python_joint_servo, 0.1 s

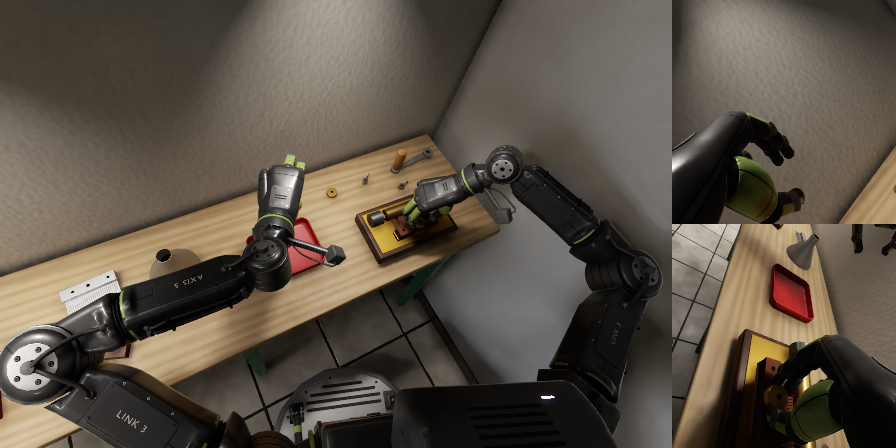R joints 97 48 -86 89 123 -72 -49, 487 -150 90, 1 3 -100, 2 100 3, 20, tips 15 29 124, 24 65 126, 6 64 125, -10 43 56, -22 42 51. L joints 114 57 -95 131 34 -64 78, 518 148 216, 64 -9 -76, -74 17 -65, 33, tips 15 -23 125, 23 -70 125, 6 -71 125, -10 -40 66, -22 -39 60. Torso joints 247. Base. Camera 111 175 799, 47 -15 -87, -12 -99 10
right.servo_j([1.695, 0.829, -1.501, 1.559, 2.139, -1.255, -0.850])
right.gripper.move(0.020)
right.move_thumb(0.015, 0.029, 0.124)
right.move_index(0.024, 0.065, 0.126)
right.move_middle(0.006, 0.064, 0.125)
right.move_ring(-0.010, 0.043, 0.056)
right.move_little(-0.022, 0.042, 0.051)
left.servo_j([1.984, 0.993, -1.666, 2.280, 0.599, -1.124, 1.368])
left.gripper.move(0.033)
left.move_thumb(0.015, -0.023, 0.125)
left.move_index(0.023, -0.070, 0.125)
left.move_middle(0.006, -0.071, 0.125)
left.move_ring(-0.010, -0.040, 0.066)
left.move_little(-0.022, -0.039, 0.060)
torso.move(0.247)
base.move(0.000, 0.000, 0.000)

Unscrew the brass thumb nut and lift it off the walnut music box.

right.servo_j([1.667, 0.698, -1.456, 1.366, 2.219, -1.530, -1.221])
right.gripper.move(0.005)
right.move_thumb(0.017, 0.047, 0.119)
right.move_index(0.022, 0.054, 0.123)
right.move_middle(0.006, 0.055, 0.121)
right.move_little(-0.021, 0.042, 0.051)
left.servo_j([1.986, 0.993, -1.665, 2.282, 0.601, -1.126, 1.368])
left.move_thumb(0.015, -0.022, 0.124)
left.move_index(0.023, -0.071, 0.125)
left.move_middle(0.006, -0.071, 0.126)
